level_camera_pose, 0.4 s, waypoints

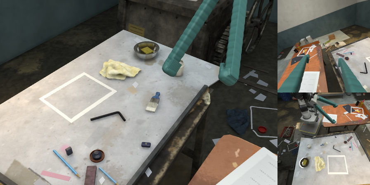R 131 454 619, -41 63 -67, -59 38 71, 176. Camera 793, -2 64 77, 100 3 0
R533614405459563433441538571176

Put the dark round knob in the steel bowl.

R513626407456563436437529572119
